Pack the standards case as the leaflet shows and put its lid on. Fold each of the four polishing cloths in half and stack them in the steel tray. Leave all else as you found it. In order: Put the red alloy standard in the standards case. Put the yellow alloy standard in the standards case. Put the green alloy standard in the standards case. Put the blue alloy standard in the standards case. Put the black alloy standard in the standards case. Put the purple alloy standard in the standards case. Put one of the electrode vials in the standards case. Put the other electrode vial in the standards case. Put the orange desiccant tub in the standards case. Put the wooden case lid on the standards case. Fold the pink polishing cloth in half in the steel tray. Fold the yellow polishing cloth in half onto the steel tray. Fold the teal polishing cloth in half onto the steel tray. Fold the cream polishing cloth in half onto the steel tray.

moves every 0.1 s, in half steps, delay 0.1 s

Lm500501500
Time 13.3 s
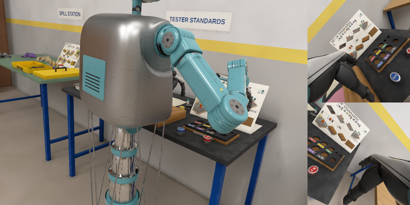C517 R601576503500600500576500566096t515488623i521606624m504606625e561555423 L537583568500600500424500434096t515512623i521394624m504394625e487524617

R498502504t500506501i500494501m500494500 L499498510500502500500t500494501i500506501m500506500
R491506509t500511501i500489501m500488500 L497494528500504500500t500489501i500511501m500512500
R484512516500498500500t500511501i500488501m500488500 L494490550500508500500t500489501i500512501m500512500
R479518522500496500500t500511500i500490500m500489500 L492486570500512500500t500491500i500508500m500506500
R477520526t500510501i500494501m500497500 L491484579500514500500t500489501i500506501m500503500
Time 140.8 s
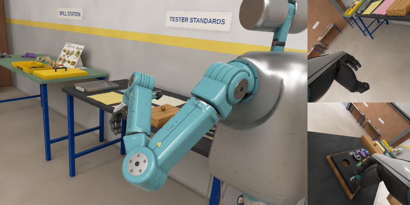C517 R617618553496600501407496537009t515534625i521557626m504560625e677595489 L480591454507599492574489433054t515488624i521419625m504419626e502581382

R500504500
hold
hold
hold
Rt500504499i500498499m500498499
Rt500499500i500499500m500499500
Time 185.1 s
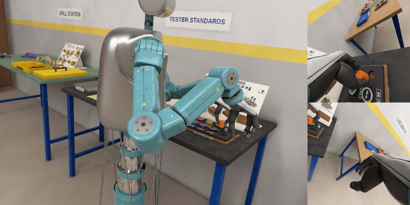C517 R579576437500600500597500524033t515523625i521571626m504572625e501565402 L600609546501600501400501500023t514475624i521437625m504436625e527586596

L514526483e517490506
L507514493e509492507
L502504498
hold
hold
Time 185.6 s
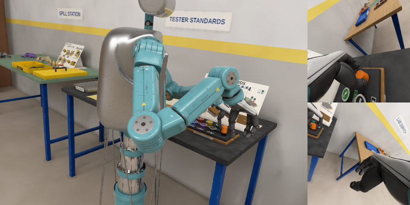C517 R579576437500600500597500524033t515523625i521571626m504572625e501565402 L602614543501600501400501500023t514475624i521437625m504436625e530584596

hold
L500506502500500498500
L502512502
L502516502502500496500
L500514500502500496500
L500508500
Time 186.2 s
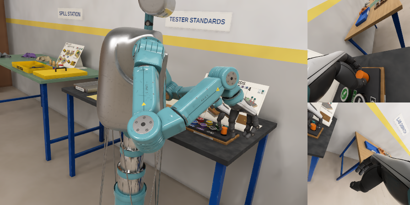C517 R579576437500600500597500524033t515523625i521571626m504572625e501565402 L603616543503600502400503500023t514475624i521437625m504436625e529585596

hold
hold
Lt501489498m501506498
hold
hold
L502502502
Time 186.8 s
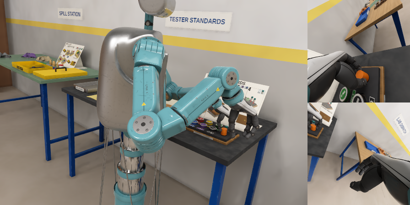C517 R579576437500600500597500524033t515523625i521571626m504572625e501565402 L603617543504600502400504500023t515475624i521437625m504437625e529585596

hold
hold
hold
L500502500
L500506500
L500508500
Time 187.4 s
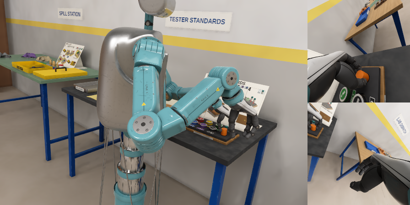C517 R579576437500600500597500524033t515523625i521571626m504572625e501565402 L603618543504600502400504500023t515475624i521437625m504437625e529585596

L500510500
L500512500
L500512500
L500508500
L500504500
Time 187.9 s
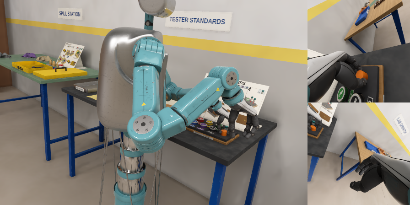C517 R579576437500600500597500524033t515523625i521571626m504572625e501565402 L603620543504600502400504500023t515475624i521437625m504437625e528585596

L500502500
hold
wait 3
Lt500494499i500503499m500503499
Lt501500500i500501500m500501500
Lt500501500i500499500m500499500
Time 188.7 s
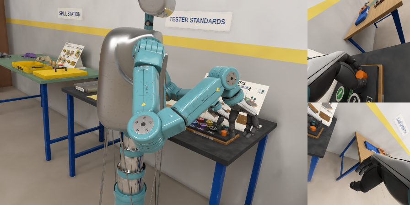C517 R579576437500600500597500524033t515523625i521571626m504572625e501565402 L603621543504600502400504500024t515475624i521437625m504436625e528585596

Lt500501500i500498500m500498500
Lt500502500i500497500m500497500
Lt500503500i500497500m500497500
Lt500508500i500490500m500490500
Li500489500m500489500
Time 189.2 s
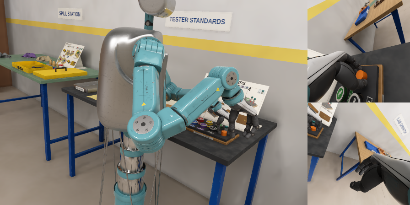C517 R579576437500600500597500524033t515523625i521571626m504572625e501565402 L603621543504600502400504500031t515479624i521433625m504433626e528585596

Lt500504500
hold
hold
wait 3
R500496500 L500496500
R500486500e499480494 L500486500e489494489
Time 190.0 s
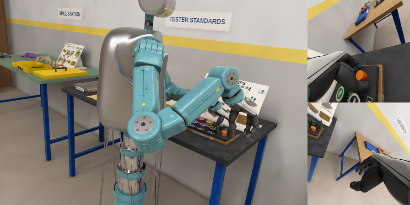C517 R579576437500600500597500524033t515523625i521571626m504572625e501565402 L603621543504600502400504500046t515484624i521423625m504423626e528585596

R500472500e495460491 L500472500500500498500e480484478
R498460500e495448491 L500458498e479472475
R498450500e499444490 L498450500e483466476
R500450500e499444492 L500450500e486464480
R500454500e499448494 L500454500e490462483
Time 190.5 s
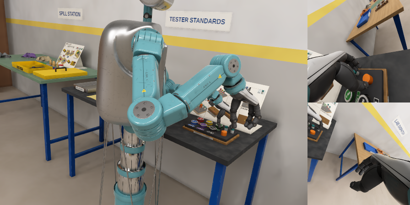C517 R579566437500600500597500524033t515523625i521571626m504572625e501554400 L603611543505600502400505500046t515484624i521423625m504423626e524580592

R500458500e496452496 L500458500e489462487
R500460500e496452496 L500462500e489462487
R500460500e496454496 L500462500e489462487
R500458500e498452496 L500458500e491462487
R502462500e496454498 L500460500e491462487
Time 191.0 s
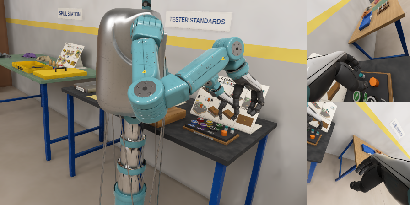C517 R579554437500600500597500524033t515523625i521571626m504572625e500541398 L603599543505600502400505500046t515484624i521423625m504423626e521570588

R502462500e496454498 L500462500e489462487
R500460500e496452496 L500462500e490462483
R500464500e494452495 L500466500e488462483
R500476500e492460499 L500476500e486466482
Re494478499 Le488484484
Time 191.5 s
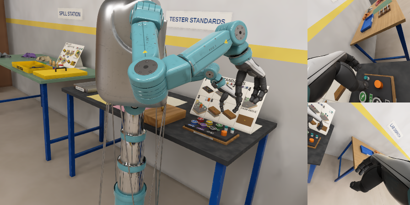C517 R579544437500600500597500524033t515523625i521571626m504572625e499528397 L603589543505600502400505500046t515484624i521423625m504423626e518559584

hold
hold
L500498500
hold
L498500502t500502500i500498500m500498500
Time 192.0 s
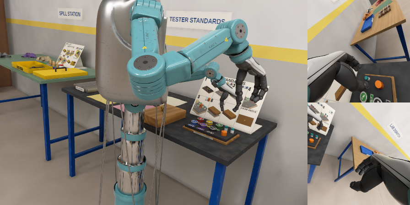C517 R579544437500600500597500524033t515523625i521571626m504572625e499525397 L603589543505600502400505500046t515484624i521423625m504423626e517557582

L487500511500504502500t500506500i500494500m500494500e495502524
L473500523500508502500e492502551
L458502535500512502500t500504500e479502574
L444504546500516502500e463504578
L438504549500518502500e449502575
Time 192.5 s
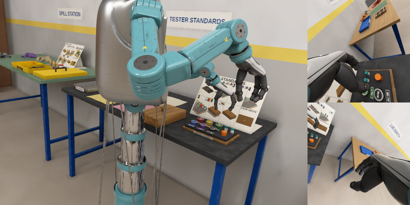C517 R579544437500600500597500524033t515523625i521571626m504572625e499525397 L596589549504600502400504507057t515489625i521417625m504417626e514558591

L438504551500518502500
L440504551500518502500
L440504551500516502500
L438504549500516504500
L438504549500518504500
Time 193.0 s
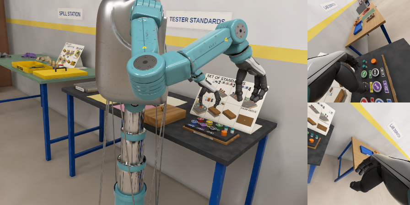C517 R579544437500600500597500524033t515523625i521571626m504572625e499525397 L579590563503600501403503523058t515490625i521417625m504417626e499556611

L440506549500518502500
L440506551500518502500
L440504551500518502500
L440504551500518502500
L440506551500518504500
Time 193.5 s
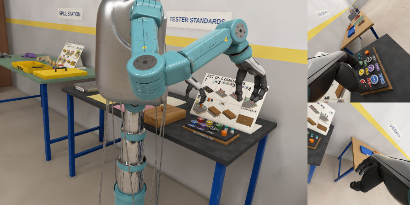C517 R579544437500600500597500524033t515523625i521571626m504572625e499525397 L562591577502600501408501540058t515490625i521417625m504417626e485546631

L440504549500516504500
L445502544500514502500
L453504539500514502500
L464504530500510502500
L475502521500506502500
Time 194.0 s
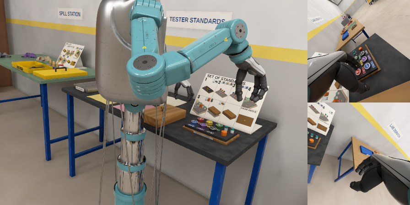C517 R579544437500600500597500524033t515523625i521571626m504572625e499525397 L548592589500600500415500552058t515490625i521417625m504417626e476526647

L487500511500504500500
hold
hold
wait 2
L491504507500504500500
L478508514500508500500
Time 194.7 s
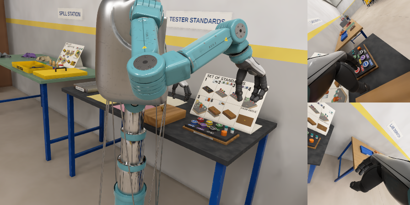C517 R579544437500600500597500524033t515523625i521571626m504572625e499525397 L545592590500600500416500554058t515490625i521417625m504417626e475520650

L465512522500510500500
L456516529500514500500
L452518533500516500500
L452518535500514500500
L452520531500514502500
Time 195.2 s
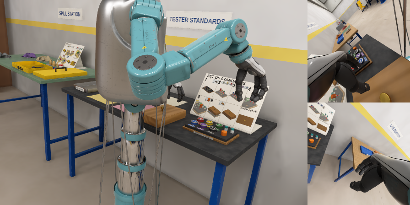C517 R579544437500600500597500524033t515523625i521571626m504572625e499525397 L536596597500600500422500563058t515490625i521417625m504417626e475507655

L455522527500514502500
L463524524500510500500
L469524521502506500500
L478522514
L487518507500502500500
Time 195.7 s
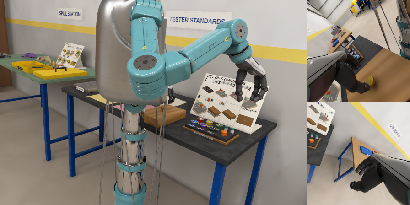C517 R579544437500600500597500524033t515523625i521571626m504572625e499525397 L525602604500600500429500571058t515490625i521417625m504417626e475500656

L496510504
hold
hold
hold
hold
L500506500
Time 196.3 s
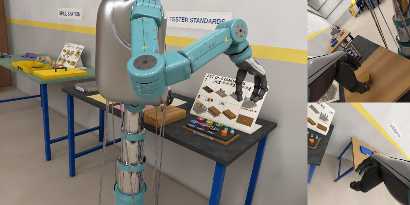C517 R579544437500600500597500524033t515523625i521571626m504572625e499525397 L523604605500600500430500571058t515490625i521417625m504417626e475501656

L500514500
L500520500
L500526500
L502528500
L502526500
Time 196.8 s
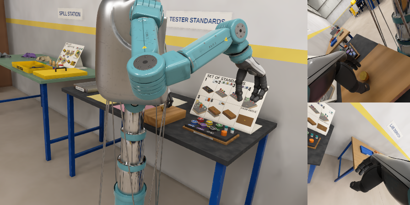C517 R579544437500600500597500524033t515523625i521571626m504572625e499525397 L523609605500600500430500571058t515490625i521417625m504417626e475505655

L500520500
L500514500
hold
hold
hold
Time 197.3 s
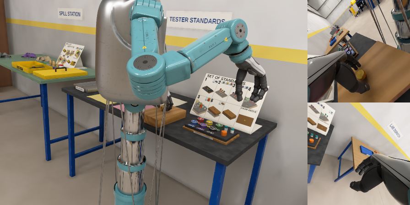C517 R579544437500600500597500524033t515523625i521571626m504572625e499525397 L523613605500600500430500571058t515490625i521417625m504417626e476509654

Lt500494500i500505500m500505500
hold
Li500505500m500506500
Lt500496500i500505500m500506500
Lt500496500i500505500m500506500
Lt500496500i500505500m500506500
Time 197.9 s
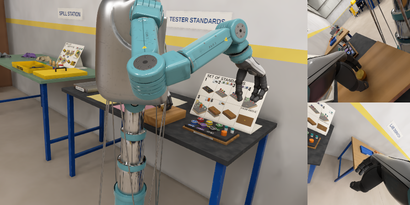C517 R579544437500600500597500524033t515523625i521571626m504572625e499525397 L523613605500600500430500571044t515483625i521424625m504424626e476509654

Lt500496500i500505500m500506500
Lt500496500i500505500m500506500
Lt500495500i500505500m500506500
Lt500495500i500505500m500506500
Lt500495500i500504500m500506500
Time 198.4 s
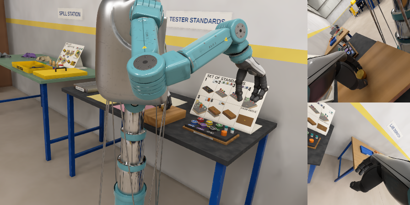C517 R579544437500600500597500524033t515523625i521571626m504572625e499525397 L523613605500600500430500571030t515477625i521431625m504433626e476509654

Lt500495500i499500500m500501499
Lt500495500i500499500m500500499
Lt500494498i500504499m500504498
Lt501484495i500513497m500509497
Lt503474490i499520493m501513495
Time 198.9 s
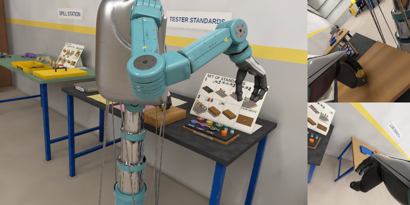C517 R579544437500600500597500524033t515523625i521571626m504572625e499525397 L523613605500600500430500571024t515472624i521433625m504435625e476509654

Lt503471489i499521493m501513495
Lt502478493i499515495m501510497
Lt502480494i499513496m500509497
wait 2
Lt502478492i499514495
Lt503474490i499517494m501511496
L500494502t503471488i499519493m501512495
L500486500t503471489
L502474500
